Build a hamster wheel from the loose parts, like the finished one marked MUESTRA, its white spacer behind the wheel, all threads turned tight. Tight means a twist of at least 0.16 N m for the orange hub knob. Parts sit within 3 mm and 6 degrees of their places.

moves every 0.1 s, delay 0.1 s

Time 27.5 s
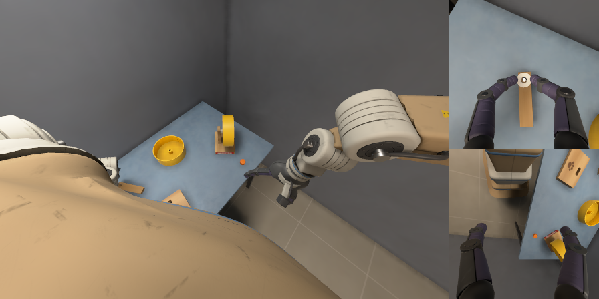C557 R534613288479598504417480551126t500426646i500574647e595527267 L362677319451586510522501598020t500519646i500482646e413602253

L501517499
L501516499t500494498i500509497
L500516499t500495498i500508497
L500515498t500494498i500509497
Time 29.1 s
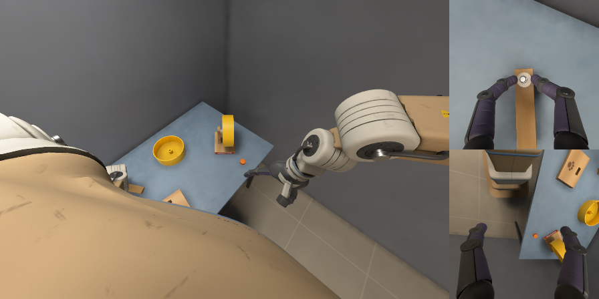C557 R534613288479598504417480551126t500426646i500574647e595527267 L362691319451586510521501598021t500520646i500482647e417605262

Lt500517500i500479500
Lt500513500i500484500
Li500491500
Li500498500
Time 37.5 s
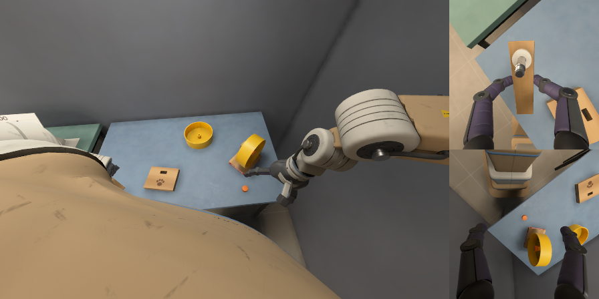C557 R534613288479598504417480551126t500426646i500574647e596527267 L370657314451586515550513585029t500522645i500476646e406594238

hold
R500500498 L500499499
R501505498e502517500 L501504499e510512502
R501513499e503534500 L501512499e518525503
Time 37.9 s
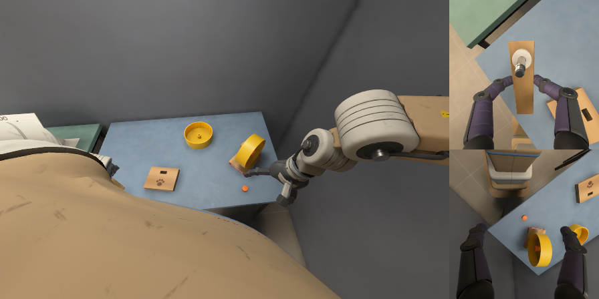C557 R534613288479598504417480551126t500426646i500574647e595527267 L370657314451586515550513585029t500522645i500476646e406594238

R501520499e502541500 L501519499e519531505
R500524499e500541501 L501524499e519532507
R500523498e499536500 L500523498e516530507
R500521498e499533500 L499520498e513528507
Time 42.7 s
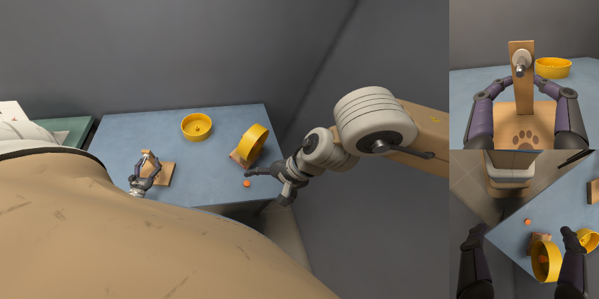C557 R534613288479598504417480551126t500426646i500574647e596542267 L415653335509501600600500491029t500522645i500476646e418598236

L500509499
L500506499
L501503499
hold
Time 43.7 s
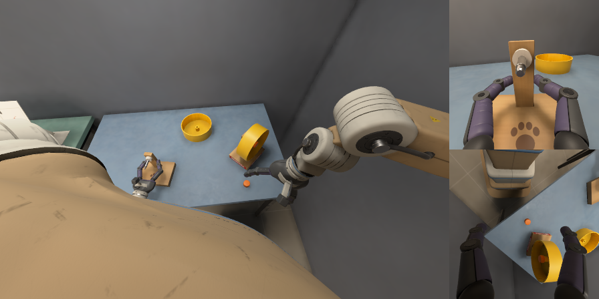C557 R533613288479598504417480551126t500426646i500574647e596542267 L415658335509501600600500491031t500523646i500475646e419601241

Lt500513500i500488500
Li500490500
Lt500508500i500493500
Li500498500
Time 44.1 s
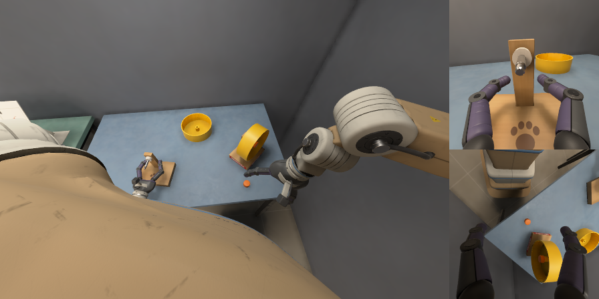C557 R533613288479598504417480551126t500426646i500574647e596542267 L415659335509501600600500491051t500534646i500466647e419601241

hold
hold
R500498498500499501500 L500498496
R499498498501499502500e503496499 L500498492
R499498499501498502500e503494499 L499498483
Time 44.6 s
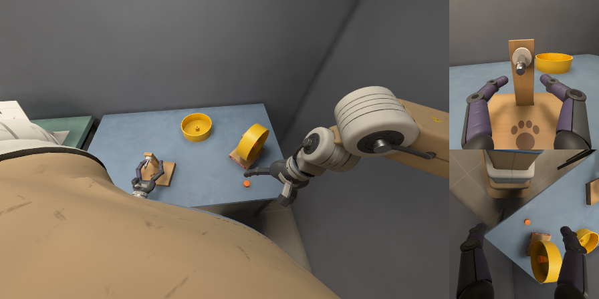C557 R533613288478597504416479551126t500426646i500574647e596542266 L415658334509501600600500491056t500536646i500464646e419601240

R499498499501498502500e503494499 L498498474
R498497499501498503500e505494498 L497498468
R498497499501498503500 L497499465
R498497498501497503500e505497497 L498499467
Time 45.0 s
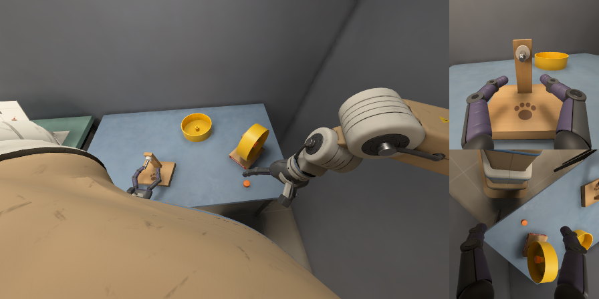C557 R532612288475597505416475548126t500426646i500574647e598539266 L414658323509501600600500491056t500536646i500464646e419598235

R498497499502497503500e505493498 L499498474499500500500
R498497500502498503500 L505499487495501502500
R497497499501498504500e506495497 L514500500491502503500
R496495499502497504500 L524501511488502504500
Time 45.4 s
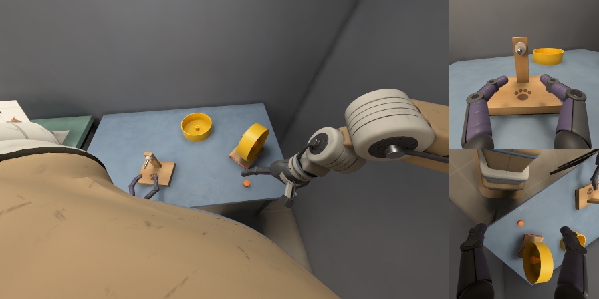C557 R531611289471596506415472545126t500426646i500574647e600537265 L415658315510505599600501490056t500536646i500464646e419594228

R497496499502496504500 L532503519487502504500
R496496499502497504500e505499497 L536502526488502504500e500500501
R496496499502497504500 L538501531488502504500e501505507
R497496499502497503500 L536500535488502503500
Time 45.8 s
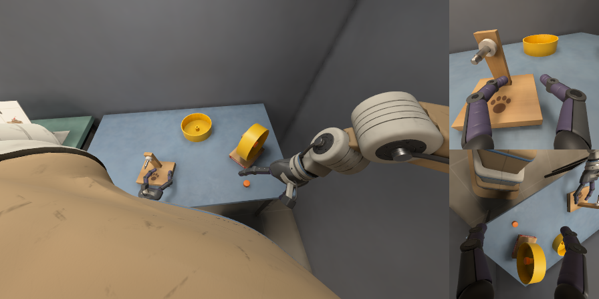C557 R529610289465593507415465540126t500426646i500574647e602536264 L427661323511523597599505487056t500536646i500464646e419592226

R496497498501497503500 L535499539489502502500
R496496499501497503500 L533498543489502502500
R496496499502498503500 L531497546488502502500
R496496499502498504500 L527495548488502503500
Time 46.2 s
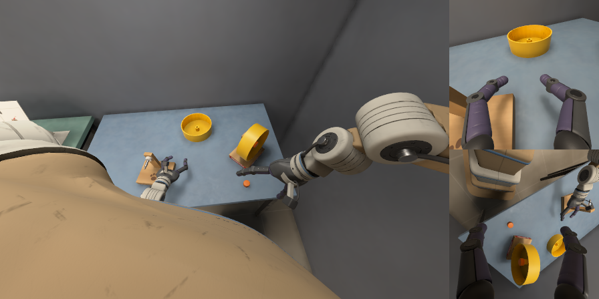C557 R527609289460591507415460535126t500426646i500574647e603537263 L444661343513541590598507483056t500536646i500464646e422598234

R496497499502497504500 L525493552487502503500
R496497499502497503500 L521492554487502502500
R496496499502498503500 L517491556486503502500
R496495499502497504500 L513490557485503502500e506506569
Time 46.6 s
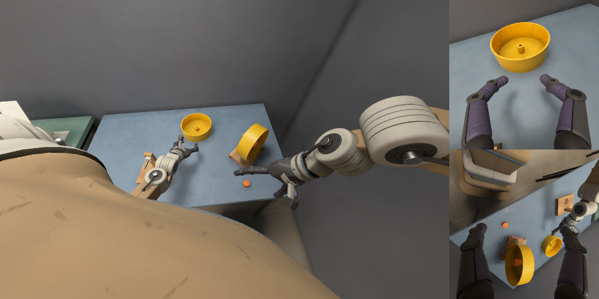C557 R525608289455589508416455530126t500426646i500574647e605538262 L455659366514558581597507479056t500536646i500464646e427606253

R495496499502497504500 L509489557485502502500
R495496499503497504500 L504488553484502501500
R496496498503497504500 L500488547484503501500
R496496498502497503500 L499491532486503501500
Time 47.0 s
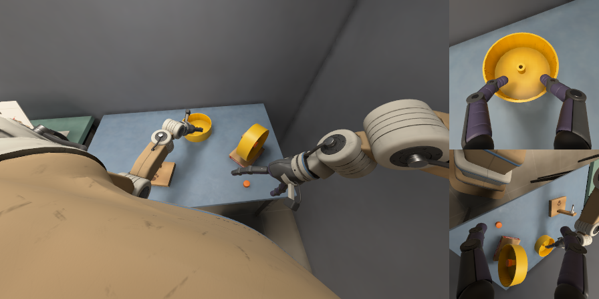C557 R523606289450586509417449524126t500426646i500574647e606540260 L458656390515575565596504474056t500536646i500464647e432606283

R497496498502498503500 L499493520487502501500
R498497498501498503500 L499495510490502500500
R499498498 L500497503494501500500
hold
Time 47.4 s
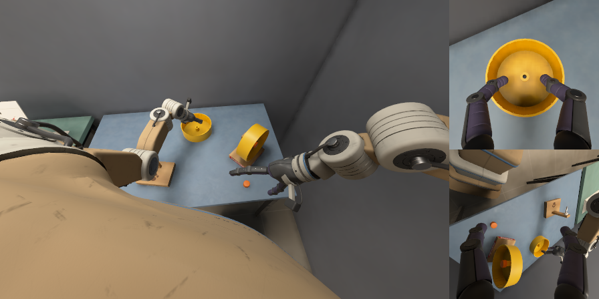C557 R522605289446584509419446521126t500426646i500574647e608541258 L458655398516584552596501470056t500536646i500464647e436600301

R500499498501500500500
hold
hold
hold
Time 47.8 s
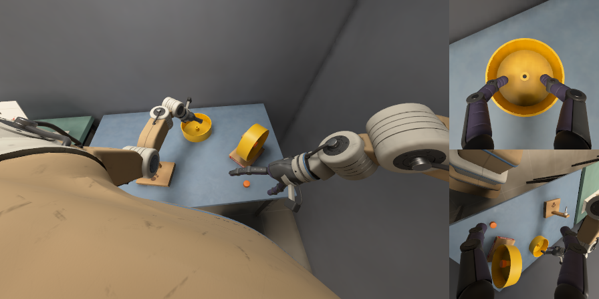C557 R521605289446584510419445520126t500426646i500574647e608541259 L458655398515585550595500470056t500536646i500464647e437599302

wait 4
L501498497
hold
hold
hold
L500502499t500495500i500505500
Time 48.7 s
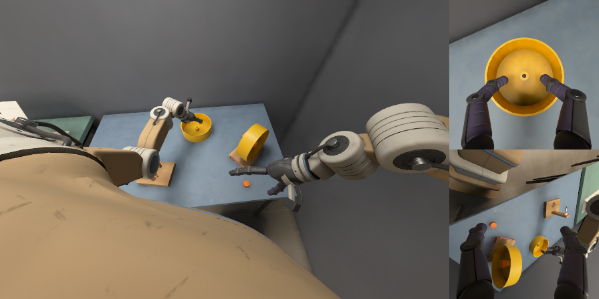C557 R521605289446584510419445520126t500426646i500574647e608541259 L458655398515585550596500470056t500536646i500464647e437599302

L500507500500501500500
L501515501t500499500i500502500
L502521502t500494499i500510498
L502524502t500499500i500501500
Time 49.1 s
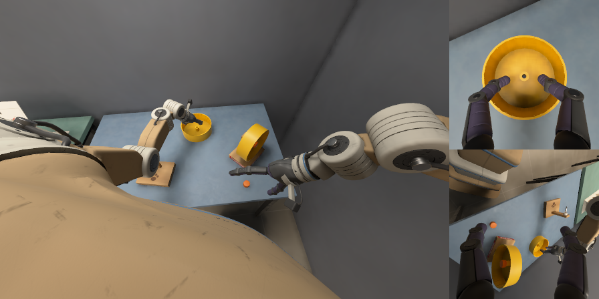C557 R521605289446584510419445520126t500426646i500574647e608541259 L458658398516585550595500470048t500532646i500467647e437598303

L501525502500500500500t500494499i500508499
L501521502t500502501i500497501
L501516501
L501510499
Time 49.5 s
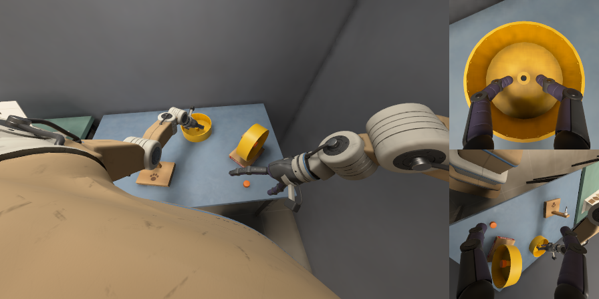C557 R521605289446584510419445520126t500426646i500574647e608541258 L458670400516585549595500469039t500529645i500473646e438595308

L501505498t500501500
hold
hold
hold
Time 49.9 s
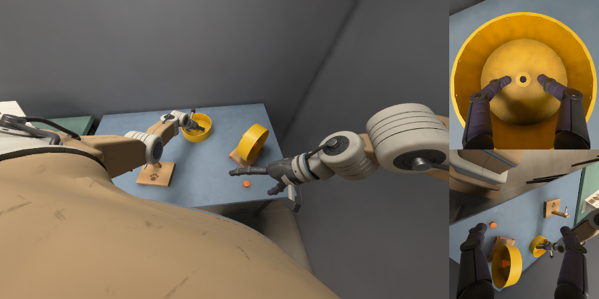C557 R521605289446584510419445520126t500426646i500574647e608541258 L459674400516585549595500469045t500532646i500469647e440593311

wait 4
Lt500495500i500505500
hold
Lt500495500i500505500
Lt500495500i500505500
Lt500495500i500505500
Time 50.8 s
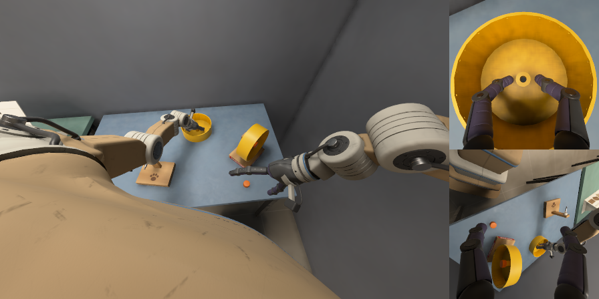C557 R521605289446584510419445520126t500426646i500574647e608541258 L459674400516585549595500469037t500527646i500474647e440593311

Lt500495500i500505500
Lt500495500i500505500
Lt500495500i500505500
Lt500495500i500505500
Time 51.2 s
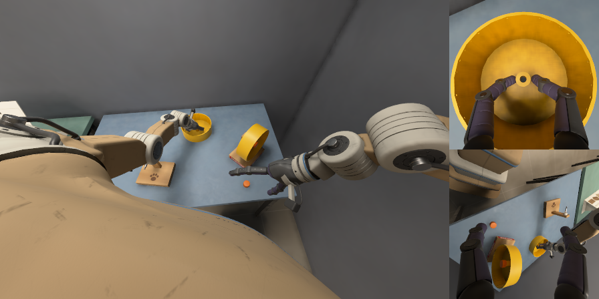C557 R521605289446584510419445520126t500426646i500574647e608541258 L459674400516585549595500469025t500521646i500479647e440593311

Lt500495500i500500499
Lt500495498i500508497
Lt500485493i500524490
Lt500476487i500537480
Lt500474486i500539478
L500496498
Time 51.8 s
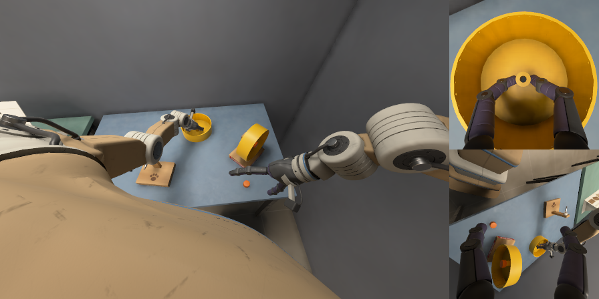C557 R521605289446584510419445520126t500426646i500574647e608541258 L459674400516585549595500469017t500516645i500482646e440593311

L500493498
L501488498i500538478
L501480499
L500476496501498496500
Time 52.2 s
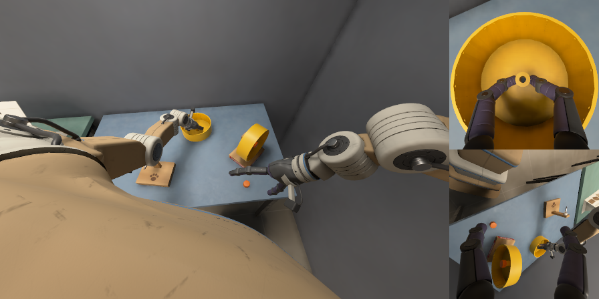C557 R521605289446584510419445520126t500426646i500574647e608541258 L459672400516585549595500469016t500515645i500482646e439594309

L497474490502495490500e491512481
L492478482503494486500
L487486475503493484500
L487493473502493485500
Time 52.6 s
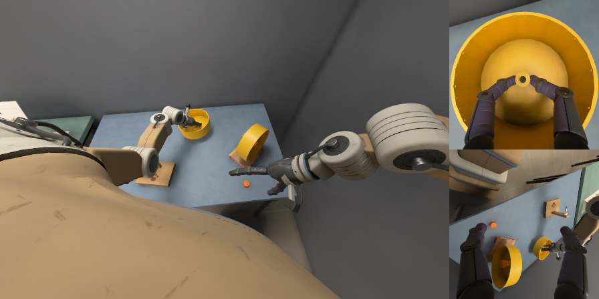C557 R521606289446584510419445520126t500426646i500574647e608541258 L457663397523582553596489475016t500515645i500482646e436600300

L489495477502494487500
L493496484501496491500
L496497489501498494500
L497497494
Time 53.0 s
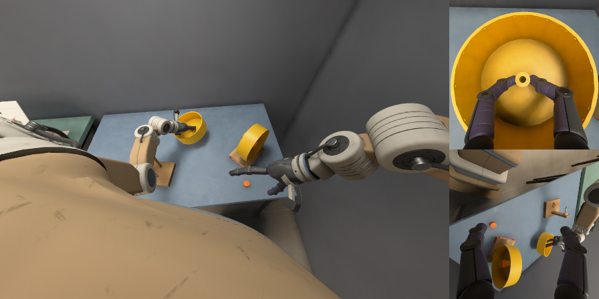C557 R521606289446584510419445520126t500426646i500574647e608541259 L453661388532576557595473483016t500515645i500482646e435605290

L499497497500500499500
hold
hold
B499499499
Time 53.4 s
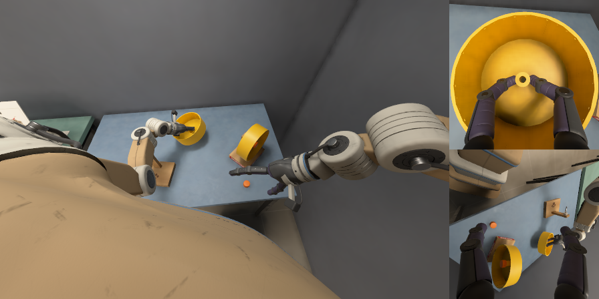C557 R521606289446584510419445520126t500426646i500574647e608541259 L452660387535574557594469484016t500515645i500482646e435605289

B494495495
B483487486
B472478477
B463471471
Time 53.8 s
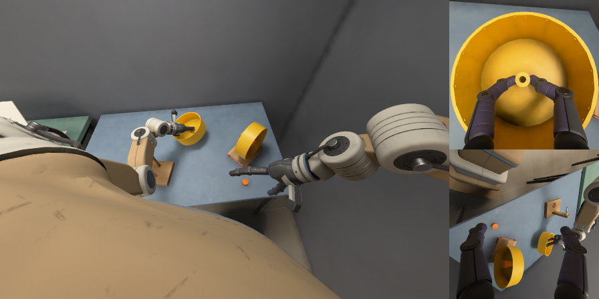C558 R522606288446584509419445521126t500426646i500574647e609541256 L452661385535574557594469484016t500515645i500482646e436605286

R501498496 B457467466
B456467464
B460469467
B467475473
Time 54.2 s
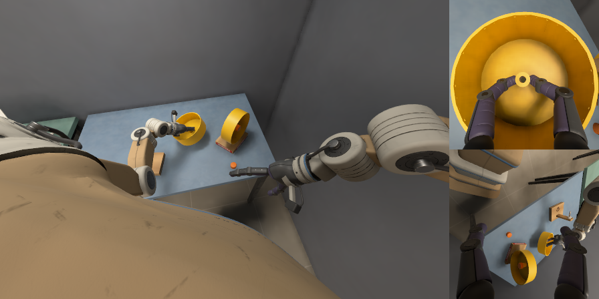C557 R521605288446583510419445520126t500426646i500574647e607541259 L452660386535574558594469483016t500515645i500482646e435605289

B476481481
B488490490
hold
hold
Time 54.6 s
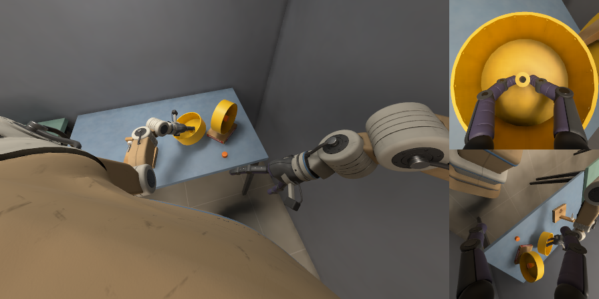C557 R521605290446583510419445520126t500426646i500574647e607541261 L452660388534574558594469483016t500515645i500482646e435605291

hold
hold
hold
hold
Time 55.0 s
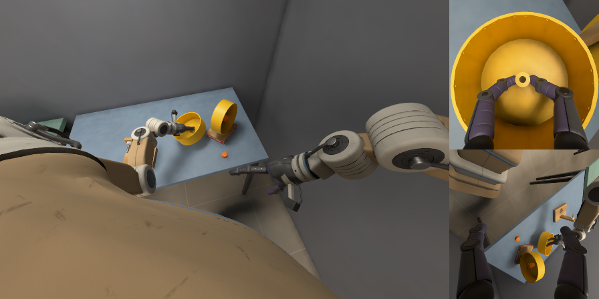C557 R521606289446584510419445521126t500426646i500574647e608541258 L452660386535574557594469483016t500515645i500482646e435605288

hold
hold
hold
L497497494503504503500
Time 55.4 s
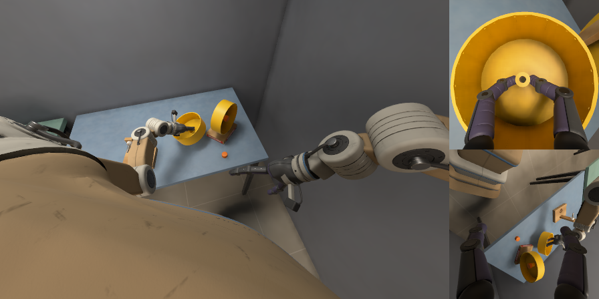C557 R521605289446584510419445520126t500426646i500574647e608541259 L452660387535574557594469483016t500515645i500482646e435605289

L493495488507509506500
L487490479512516512500
L483486469517523518500
L480480460522528524500
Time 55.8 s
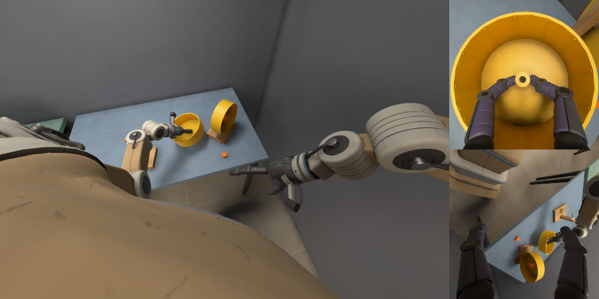C557 R521605289446584510419445520126t500426646i500574647e608541258 L450659383535572559593477473016t500515645i500482646e431606283

L478475453525531529500t500476488i500539477
L477473448526532531500
L475475448526530531500
L468479449526528532500
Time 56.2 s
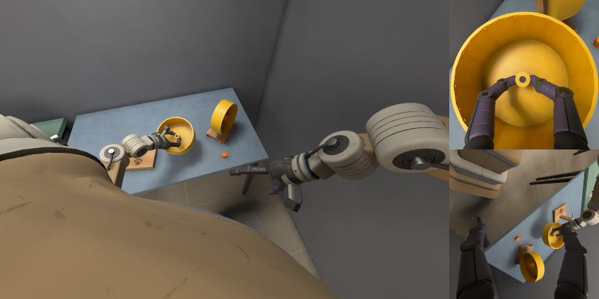C557 R522605289446584510419445520126t500426646i500574647e608541259 L439649363535564568567534434016t500515645i500482646e417605259

L461483451525526534500
L454489455524524534500
L449495460523522534500
L446503466521520533500
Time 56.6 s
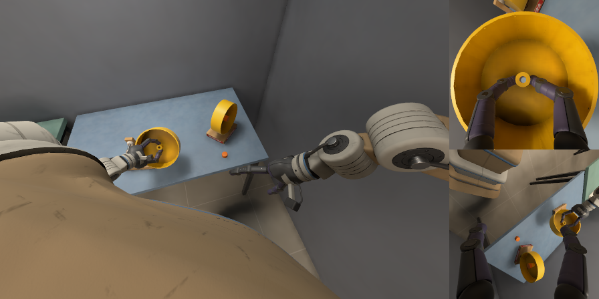C557 R522606289446584510419445520126t500426646i500574647e608541259 L423642343535555576511578439016t500515645i500482646e406593236

L445507471520519534500
L446510479520517535500
L451511487519515535500
L463509495516513532500
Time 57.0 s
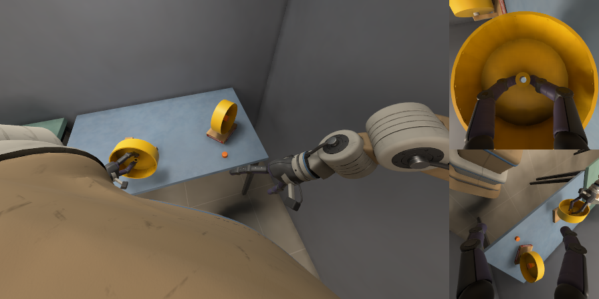C557 R522606290446584510419445520126t500426646i500574647e608541259 L400645331532547582455584470016t500515645i500482646e398583230

L477506501512510526500
L489502504508506518500
L497500503505503511500
L500498501
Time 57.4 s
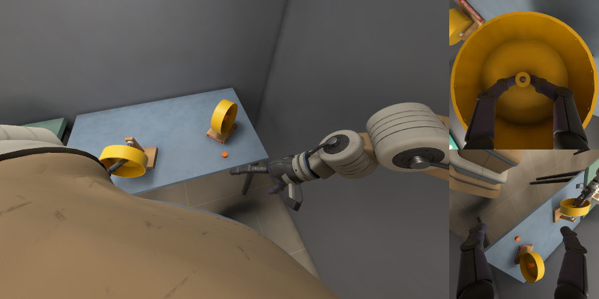C557 R522606289446584510419445520126t500426646i500574647e608541259 L388648331528542586423563494016t500515645i500482646e393581234

L500498500501500502500
hold
hold
hold
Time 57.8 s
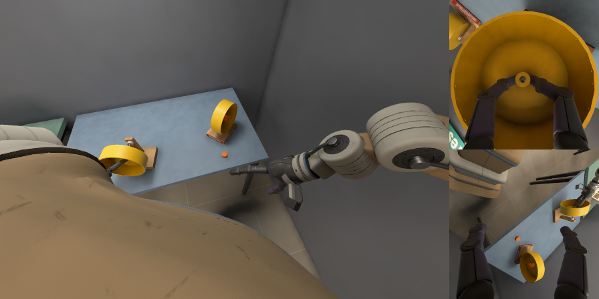C557 R522606289446584510419445520126t500426646i500574647e608541259 L387648332527541587419559497016t500515645i500482646e393582234

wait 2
L501498500
L501497502
L501496507500499500500
L500495510501499500500
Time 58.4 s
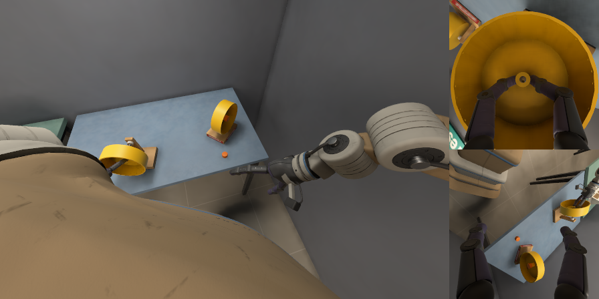C557 R522606289446584510419445520126t500426646i500574647e608541259 L388648333527541587420559497016t500515645i500482646e393582234

L499496512501499500500
L499497513
L499498513
L499498513
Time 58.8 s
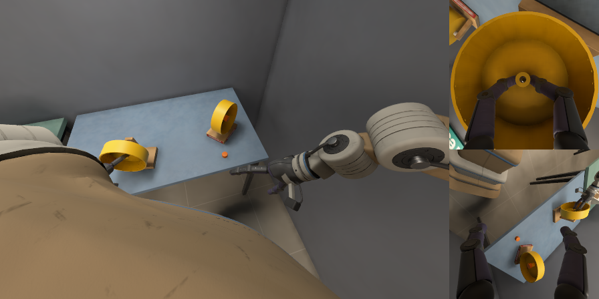C557 R522606289446584510419445520126t500426646i500574647e608541259 L387647338526541588420559496016t500515645i500482646e393583237

L499498513
L500498512
L500498510
L499498507
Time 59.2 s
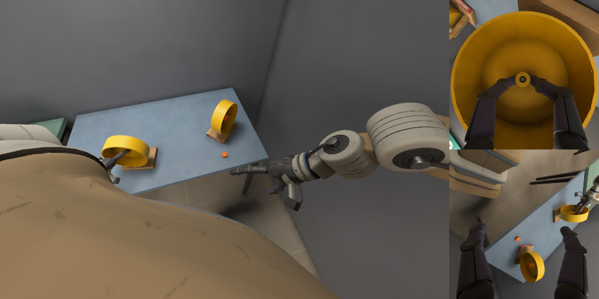C557 R522606289446584510419445520126t500426646i500574647e608541259 L387648344526541588420559496016t500515645i500482646e392585242

L500498504
L500498502
hold
hold
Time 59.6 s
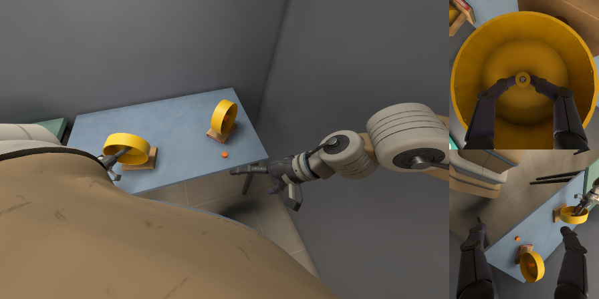C557 R522606289446584510419445520126t500426646i500574647e608541259 L387648347526541588420559496016t500515645i500482646e391586244

hold
L501498499t500488495i500522491
Lt500499500i500501500
Lt500502500i500498500
Lt500504500i500496500
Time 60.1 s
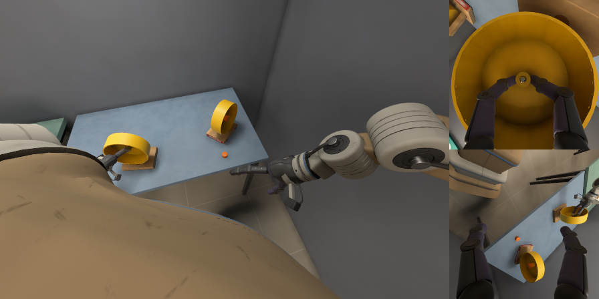C557 R522606289446584510419445520126t500426646i500574647e608541259 L387648347526541588420559496019t500517645i500481647e391586244

Lt500511500i500490500
Lt500515500i500488500
Lt500511500i500491500
Lt500505500i500494500
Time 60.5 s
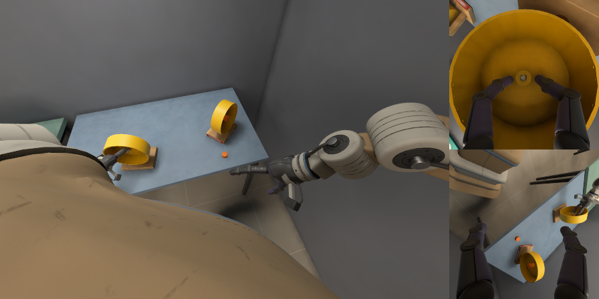C557 R522606289446584510419445520126t500426646i500574647e608541259 L387648347526541588420559496036t500527646i500474647e391586244

hold
Li500497500
L500498496i500498500
L501498492
L502498485i500501500
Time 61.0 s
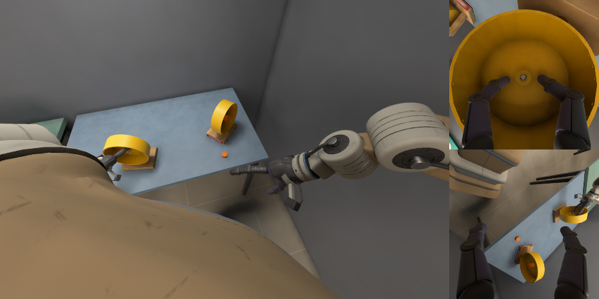C557 R522606289446584510419445520126t500426646i500574647e608541259 L387647347526541588420559496048t500532646i500467646e391585244

L502498476
L503498470499500499500i500502500
L504498467499500498500
L510499468493498494500e509492477
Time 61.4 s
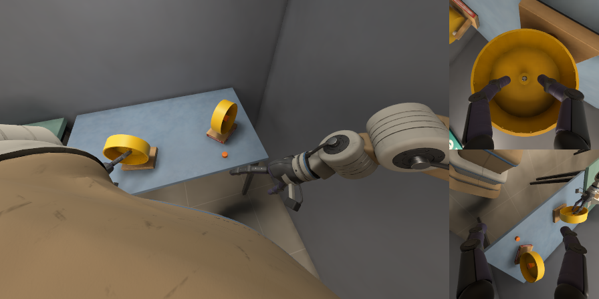C557 R522605289446584510419445520126t500426646i500574647e608541259 L388647337526542587420560495046t500532646i500468646e393583237

L520501471483494487500
L532502479477492484500
L543503490477491486500
L549503501479491489500
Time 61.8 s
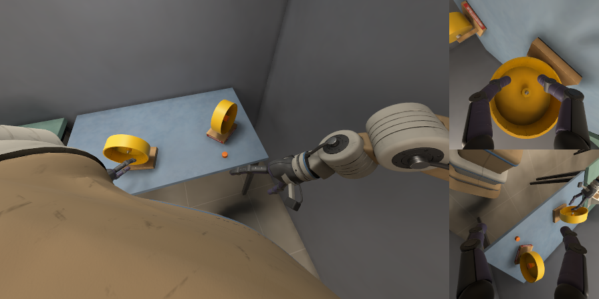C557 R522606290446584510419445520126t500426646i500574647e608541259 L398649326527558577434569471046t500532646i500469646e396580227

L553504508481492490500
L555504511483493492500
L556504513484493494500
L557503516485492495500
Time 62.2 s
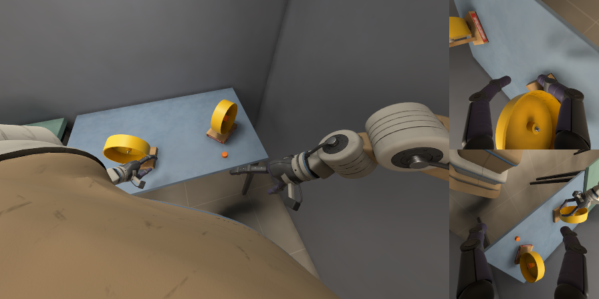C557 R522606290446584510419445520126t500426646i500574647e608541259 L418652329527572564447566447046t500532646i500469646e400585230

L558503517486492496500
L559503518486492497500
L561503519485492498500
L560503520485492499500e541529565
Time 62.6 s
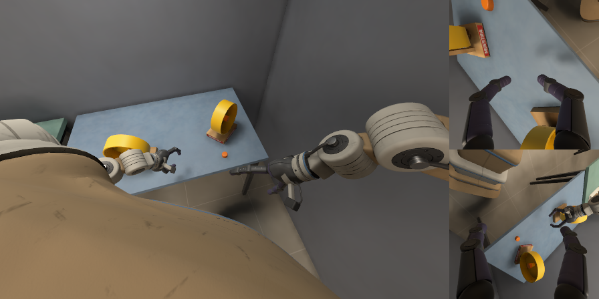C557 R522606289446584510419445520126t500426646i500574647e608541259 L447654337525584548460554426046t500532646i500469646e406598247

L558503521486491500500e558524563
L559502521486491501500e570516559
L561502521485491502500e572504554
L560501520485491503500e562493551
